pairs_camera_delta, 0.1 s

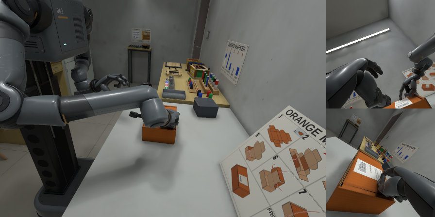R 19 86 670, 7 72 69, 46 -64 62, 0, tips 35 77 94, 30 113 119, 6 40 65, -13 37 59. L -193 -82 721, 83 55 -11, -48 80 35, 62, tips 17 -7 124, 27 -86 125, 6 -86 125, -13 -40 67. Base. Camera 1249, 8 -88 -47

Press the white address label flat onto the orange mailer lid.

R: position x=-1 y=+8 z=+4 rotation rx=-1.9 ry=-0.5 rz=+0.9 thumb thumb_x=+0 thumb_y=+0 thumb_z=+0 index index_x=-1 index_y=-11 index_z=+4 middle middle_x=+0 middle_y=+1 middle_z=+0 ring ring_x=+0 ring_y=+0 ring_z=+0 | L: position x=+2 y=+0 z=+1 rotation rx=+0.0 ry=-0.1 rz=+0.1 grip=+1 thumb thumb_x=+0 thumb_y=+0 thumb_z=+0 index index_x=+0 index_y=+0 index_z=+0 middle middle_x=+0 middle_y=+0 middle_z=+0 ring ring_x=+0 ring_y=+0 ring_z=+0
